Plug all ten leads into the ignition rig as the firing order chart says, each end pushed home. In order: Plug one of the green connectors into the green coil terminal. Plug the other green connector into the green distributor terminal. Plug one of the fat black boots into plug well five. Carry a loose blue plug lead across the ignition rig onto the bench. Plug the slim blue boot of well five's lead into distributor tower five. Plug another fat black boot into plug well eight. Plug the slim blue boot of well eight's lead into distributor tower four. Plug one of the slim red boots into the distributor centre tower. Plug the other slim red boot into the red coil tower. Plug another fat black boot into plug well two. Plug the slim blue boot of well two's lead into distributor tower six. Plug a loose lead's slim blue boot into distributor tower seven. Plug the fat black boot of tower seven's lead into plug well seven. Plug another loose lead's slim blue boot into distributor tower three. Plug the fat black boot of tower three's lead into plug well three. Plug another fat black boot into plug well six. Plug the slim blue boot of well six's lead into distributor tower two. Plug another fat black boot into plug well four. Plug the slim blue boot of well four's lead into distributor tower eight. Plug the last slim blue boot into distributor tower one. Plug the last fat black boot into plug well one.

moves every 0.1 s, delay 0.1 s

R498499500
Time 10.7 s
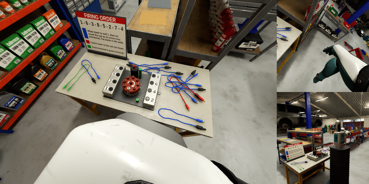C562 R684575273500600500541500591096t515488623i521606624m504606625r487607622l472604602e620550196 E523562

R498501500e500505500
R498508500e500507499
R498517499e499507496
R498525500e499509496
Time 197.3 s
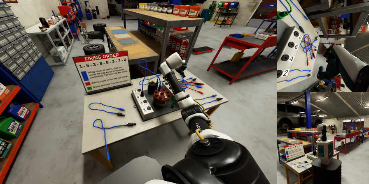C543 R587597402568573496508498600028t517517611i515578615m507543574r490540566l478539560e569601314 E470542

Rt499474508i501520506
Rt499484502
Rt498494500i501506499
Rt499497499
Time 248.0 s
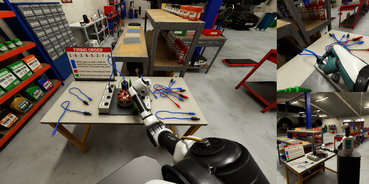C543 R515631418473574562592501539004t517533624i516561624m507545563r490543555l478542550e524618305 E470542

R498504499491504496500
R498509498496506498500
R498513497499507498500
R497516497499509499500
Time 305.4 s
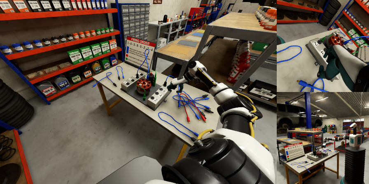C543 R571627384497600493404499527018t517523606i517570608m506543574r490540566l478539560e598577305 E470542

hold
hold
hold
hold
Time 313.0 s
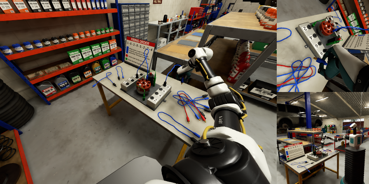C543 R583605400533594509414526543003t519532608i518556610m506545563r490543556l478542551e588579314 E470542

R451478519515506492500
R449485520516506492500
R447493519516506493500
R446499517516506493500
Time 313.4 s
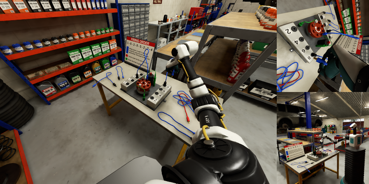C543 R564597409544586524421525556003t519532608i518556610m506545563r490543556l478542551e570591321 E470542

R445504515516506493500
R445506512515506492500
R445508509515507490500
R445509508514507489500
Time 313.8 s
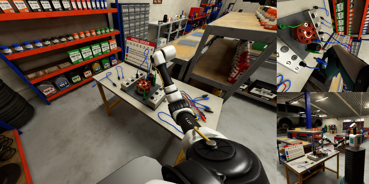C543 R543598416555575537428520567003t520532608i518556610m506545563r490543556l478542551e543602321 E470542

R449509508514508488500
R455507509514508487500
R461508514516508487500
R469511520516506489500
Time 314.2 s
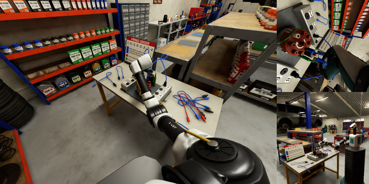C543 R524601421570558542440517578003t520532608i518556610m506545563r490543556l478542551e520605317 E470542

R478522526516503491500
R488531529514501493500
R497534521509499495500
R503526512
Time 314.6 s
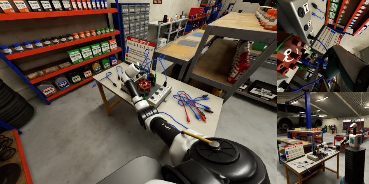C543 R516610432578540548445508583003t520532608i518556610m506545563r490543556l478542551e515604317 E470542

R504515503
R503504500
hold
hold
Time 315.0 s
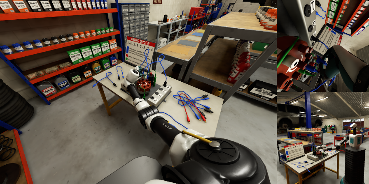C543 R517616434578538549444507583003t520532608i518556610m506545563r490543556l478542551e516604317 E470542

hold
hold
hold
R501498499
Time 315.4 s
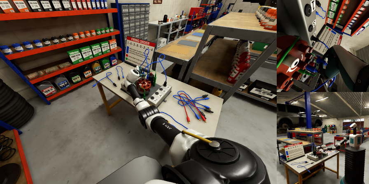C543 R517616434578538549444507583003t520532608i518556610m506545563r490543556l478542551e516604317 E470542

hold
hold
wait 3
Rt499522484i507473477
hold
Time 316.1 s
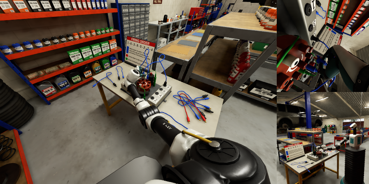C543 R517616435578538549444507583003t520532608i518556610m506545563r490543556l478542551e516604317 E470542

R500498498501500497500
R500500498502500493500
R499503498502500492500
R499506499501500495500
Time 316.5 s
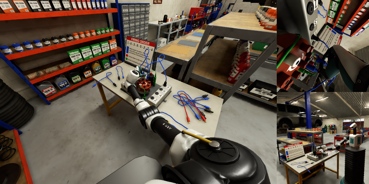C543 R517617435581532550445509583003t519532608i518556610m506545563r490543556l478542551e516604317 E470542

R500506499
R500504498
R500503498
R500502498
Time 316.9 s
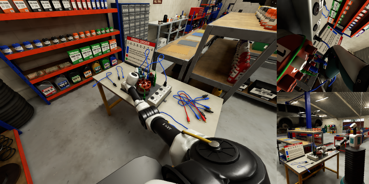C543 R517619435581531550445510583003t519532608i518556610m506545563r490543556l478542551e516605316 E470542

R500502498
hold
hold
hold
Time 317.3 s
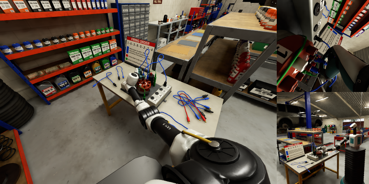C543 R517620435581531550445510583003t519533608i518557610m506545563r490543556l478542551e516605317 E470542

hold
R500500498497499503500
R501501498494498507500
R501501498493497510500
R500502497493497510500
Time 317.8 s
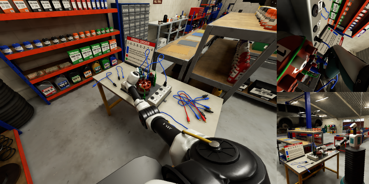C543 R518620435577540550442509581003t519533607i518557610m506545563r490543556l478542551e517604317 E470542

R499505496496496507500
R499509495500494504500
R500513494501492503500
R500514494501491502500
